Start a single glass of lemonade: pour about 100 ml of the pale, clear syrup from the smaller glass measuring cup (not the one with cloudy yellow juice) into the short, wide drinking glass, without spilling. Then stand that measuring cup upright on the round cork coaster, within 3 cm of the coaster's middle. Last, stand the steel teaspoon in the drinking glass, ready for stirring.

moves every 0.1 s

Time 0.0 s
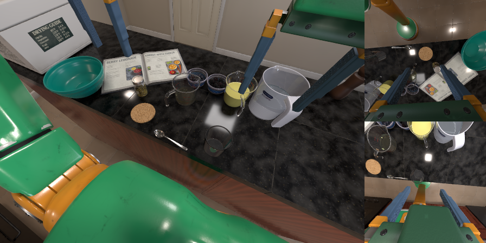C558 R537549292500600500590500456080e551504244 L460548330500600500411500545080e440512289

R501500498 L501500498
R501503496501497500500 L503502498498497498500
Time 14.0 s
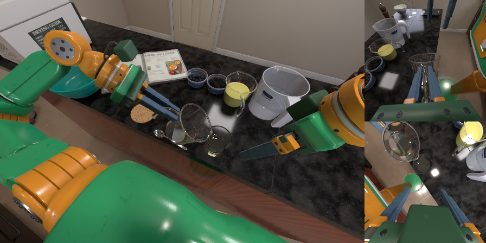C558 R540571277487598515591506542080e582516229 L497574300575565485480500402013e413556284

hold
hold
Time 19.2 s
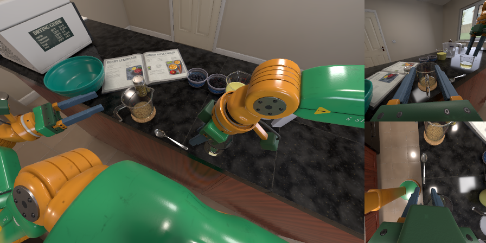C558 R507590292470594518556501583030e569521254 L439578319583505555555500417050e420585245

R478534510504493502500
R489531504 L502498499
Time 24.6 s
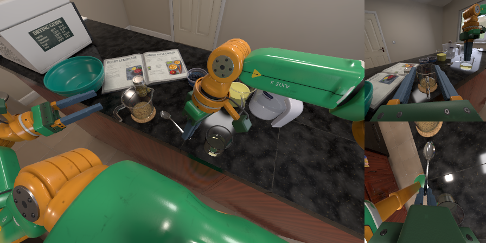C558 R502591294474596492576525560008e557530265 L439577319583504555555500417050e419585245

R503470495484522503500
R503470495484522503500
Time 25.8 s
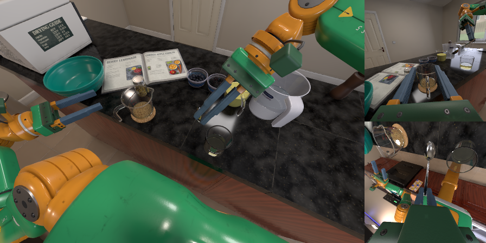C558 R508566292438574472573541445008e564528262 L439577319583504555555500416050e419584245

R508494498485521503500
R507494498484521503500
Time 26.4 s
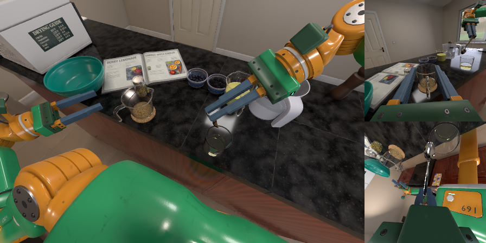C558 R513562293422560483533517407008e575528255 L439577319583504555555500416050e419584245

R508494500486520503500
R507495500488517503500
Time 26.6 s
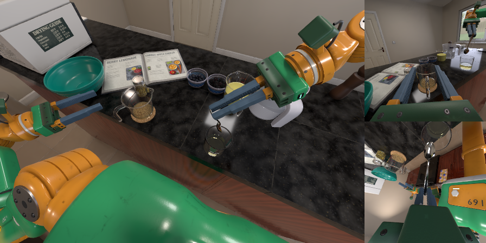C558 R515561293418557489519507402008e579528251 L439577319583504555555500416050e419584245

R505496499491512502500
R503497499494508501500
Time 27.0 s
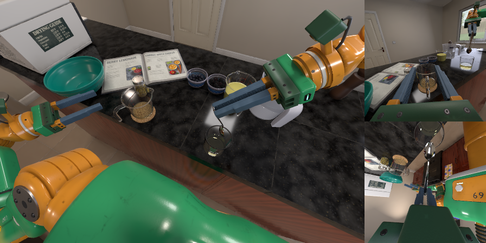C558 R516560294416555493509500400008e581528248 L439577319583504555555500416050e419584246

R501500498500500500500
hold
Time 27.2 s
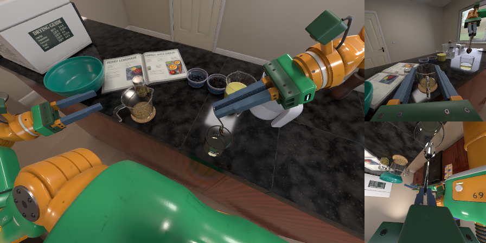C558 R516560294416555493509500400008e581528248 L439577319583504555555500416050e419584245

R501504498
R501515499
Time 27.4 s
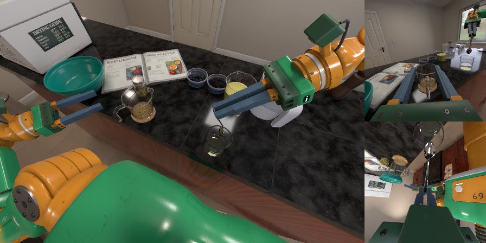C558 R516562294416554493509500400008e581528248 L439577319583504555555500417050e419584245

R501528500500500501500e503510503
R502536500
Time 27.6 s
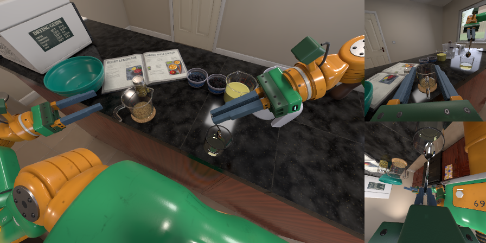C558 R516569294416553492509500400008e582531249 L439577319583504555555500417050e419584245

R502538499
R502532498
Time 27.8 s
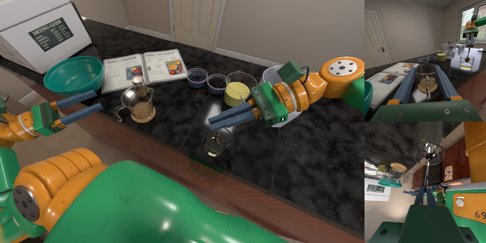C558 R516577294416553492509500400008e583535250 L439577319583504555555500417050e419584245

R501524498501500497500
R499518499501500495500
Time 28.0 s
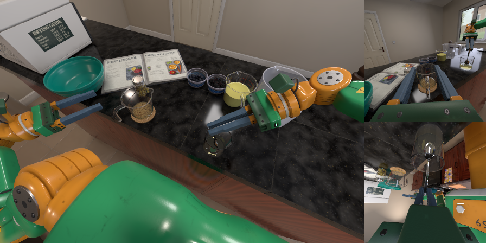C558 R516582294417555493509500400008e583537250 L439577319583504555555500417050e419584245

R499516499501500494500
R499516499501500494500
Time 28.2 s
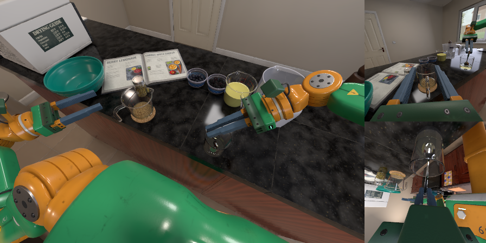C558 R516586294420559493509500400008e583537251 L439577319583504555555500417050e419584245

R499514499501501496500
R500508498500501498500
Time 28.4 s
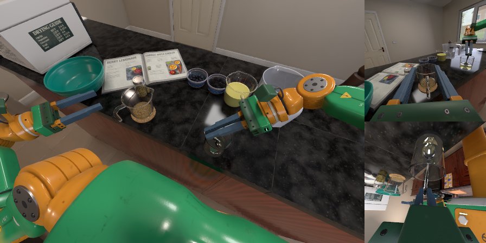C558 R516588294421561494508500400008e583537252 L439577319583504555555500417050e419584245

R501502498500500499500
hold
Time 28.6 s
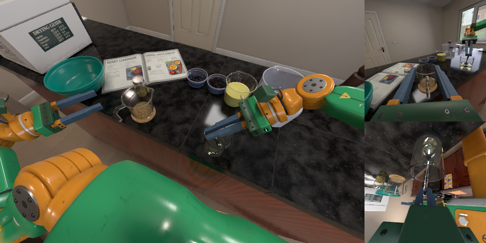C558 R516588294422562493509500400008e582537252 L439577319583504555555500417050e419584245

hold
R501500499500500500516
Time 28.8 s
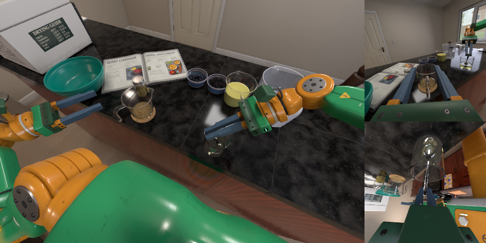C558 R516588294422562493509500400008e582537252 L439577319583504555555500417050e419584245

hold
hold
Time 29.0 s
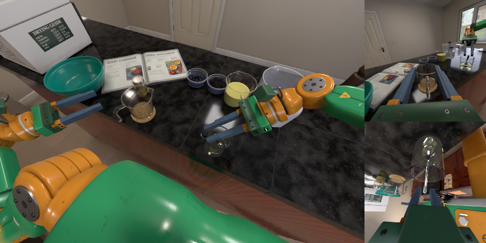C558 R516589294422562493509500400024e582537252 L439577319583504555555500417050e419584245

R500499498
R503497498500500500508
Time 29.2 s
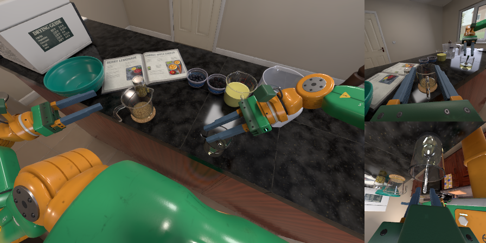C558 R516588294422562493509500400031e582537252 L439577319583504555555500417050e419584245

R510489499
R516480500500500500512e501490494
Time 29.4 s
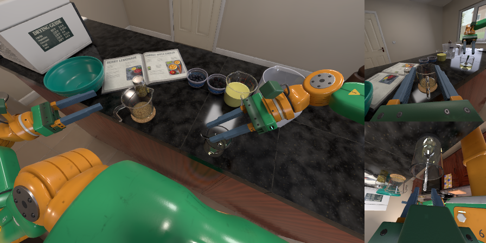C558 R519585294422562493509500400042e583536251 L439577319583504555555500416050e419584245

R521472500e501487492
R522466500500500500511e500487492
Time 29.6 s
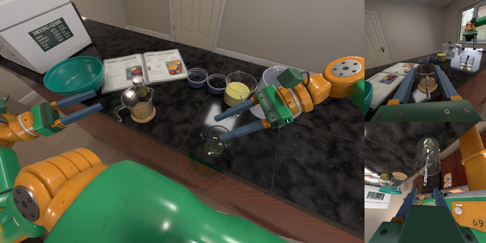C558 R523578295422562494508500400053e583534249 L439577319583504555555500416050e419584245

R520461499
R517461499500500500505
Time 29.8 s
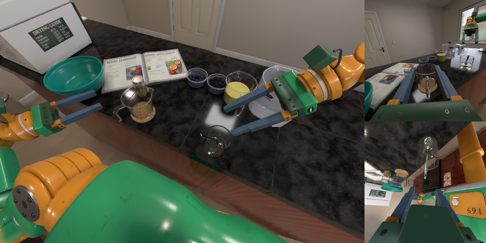C558 R528569295422562494508500400060e583530248 L439577319583504555555500416050e419584245

R512468499
R508479499
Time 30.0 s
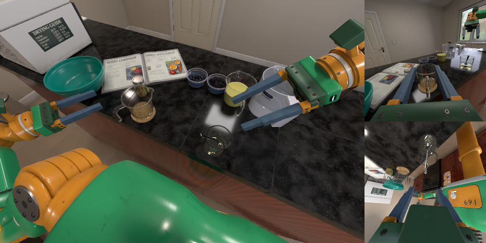C558 R530563295422562494508500400060e582528247 L439577319583504555555500417050e419584246

R504490499
hold
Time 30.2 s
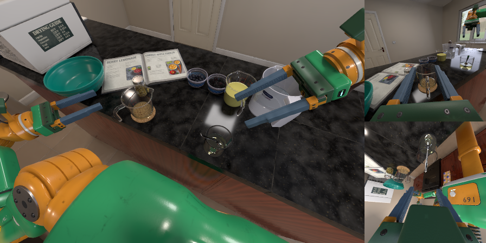C558 R530562295422562494508500400060e582528247 L439577319583504555555500416050e419584246

hold
hold
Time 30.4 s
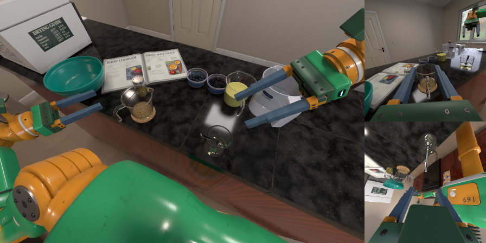C558 R530562295422562494508500400060e582528247 L439577319583504555555500417050e419584245

hold
hold
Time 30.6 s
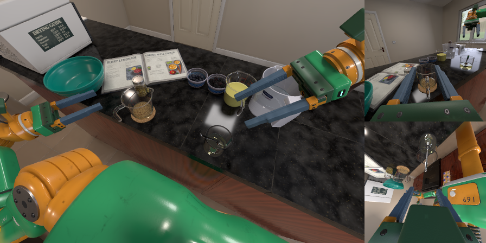C558 R530562295422562494508500400060e582528247 L439577319583504555555500417050e419584245

hold
hold
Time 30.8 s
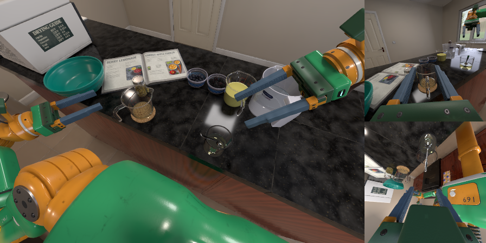C558 R530562295422562494508500400060e582528247 L439577319583504555555500417050e419584245

hold
hold
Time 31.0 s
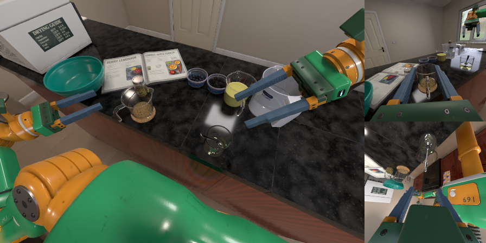C558 R530562295422562494508500400060e582528247 L439577319583504555555500417050e419584245

hold
hold
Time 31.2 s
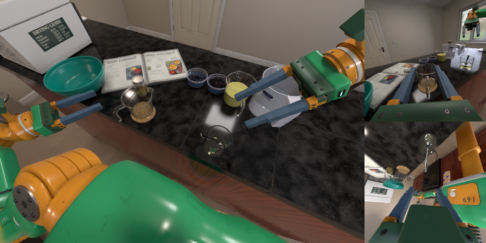C558 R530562295422562494508500400060e582528247 L439577319583504555555500417050e419584245

hold
hold
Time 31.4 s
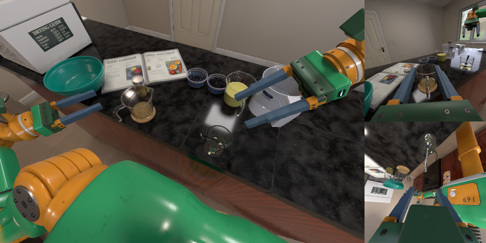C558 R530562295422562494508500400060e582528247 L439577319583504555555500417050e419584245

hold
hold
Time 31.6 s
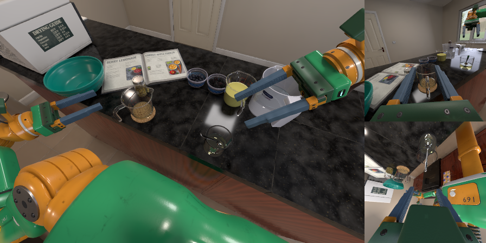C558 R530562295422562494508500400060e582528247 L439577319583504555555500417050e419584245

hold
hold
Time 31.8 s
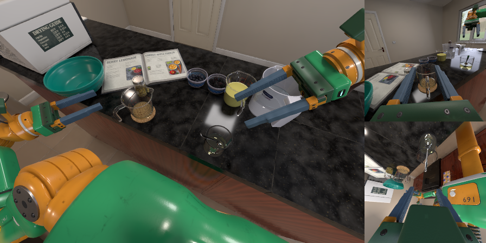C558 R530562295422562494508500400060e582528247 L439577319583504555555500417050e419584245

hold
hold
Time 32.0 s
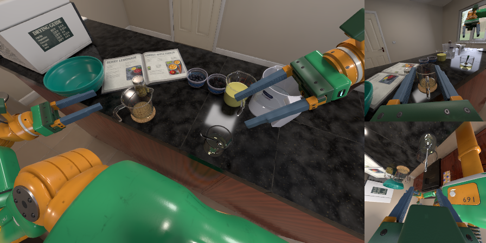C558 R530562295422562494508500400060e582528247 L439577319583504555555500417050e419584245

done
